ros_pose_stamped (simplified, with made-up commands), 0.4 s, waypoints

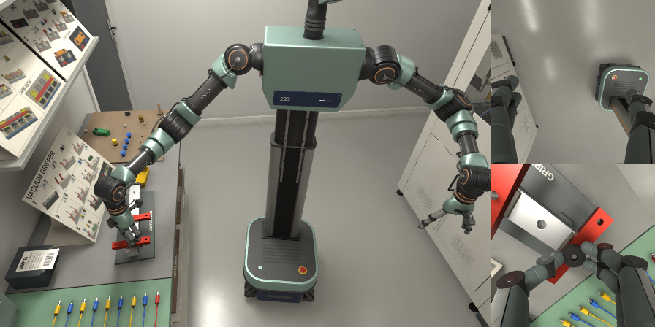R 482 -588 96, 3 3 -100, 52 85 4, 20, tips 0 -19 145, 12 17 146, -12 18 146. L 378 502 139, 0 0 -100, 0 -100 0, 126, tips 0 75 145, 12 -74 147, -12 -74 147. Base. Camera 1123 -143 1046, -75 -5 -66, -7 100 1
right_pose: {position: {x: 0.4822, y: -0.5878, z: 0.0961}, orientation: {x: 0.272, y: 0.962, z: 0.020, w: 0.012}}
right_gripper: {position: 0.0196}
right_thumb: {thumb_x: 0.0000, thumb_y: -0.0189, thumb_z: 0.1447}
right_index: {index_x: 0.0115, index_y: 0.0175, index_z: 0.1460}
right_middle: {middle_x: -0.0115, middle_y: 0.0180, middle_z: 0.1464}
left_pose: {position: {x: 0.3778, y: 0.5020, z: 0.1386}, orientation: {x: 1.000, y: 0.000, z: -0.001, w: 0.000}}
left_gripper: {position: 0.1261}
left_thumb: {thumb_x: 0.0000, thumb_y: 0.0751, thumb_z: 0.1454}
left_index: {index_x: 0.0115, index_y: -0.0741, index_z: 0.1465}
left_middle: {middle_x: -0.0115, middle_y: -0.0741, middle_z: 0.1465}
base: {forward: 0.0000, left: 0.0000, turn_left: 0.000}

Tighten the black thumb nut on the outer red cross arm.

right_pose: {position: {x: 0.4815, y: -0.5866, z: 0.0961}, orientation: {x: 0.650, y: 0.759, z: 0.012, w: 0.019}}
right_gripper: {position: 0.0046}
right_thumb: {thumb_x: 0.0000, thumb_y: -0.0087, thumb_z: 0.1410}
right_index: {index_x: 0.0115, index_y: 0.0099, index_z: 0.1439}
right_middle: {middle_x: -0.0115, middle_y: 0.0090, middle_z: 0.1436}
left_pose: {position: {x: 0.3781, y: 0.5023, z: 0.1383}, orientation: {x: 1.000, y: 0.000, z: -0.001, w: 0.001}}
base: {forward: 0.0000, left: 0.0001, turn_left: 0.000}
